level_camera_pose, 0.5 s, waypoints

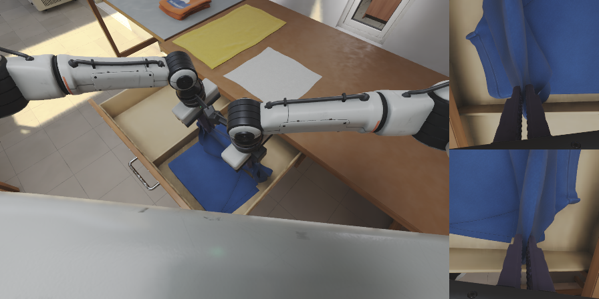R 77 523 257, 16 97 15, 69 -22 69, 7. L -52 523 388, 16 97 16, -69 23 -69, 7. Base. Head 6 60. Camera 674, 0 87 50, 100 0 0
R519631314516597515569478569007 L487631347516597516431523431007 B500500500 E500500

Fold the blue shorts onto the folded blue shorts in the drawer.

R518632312516597515569478569005 L485632345516597516431522431007
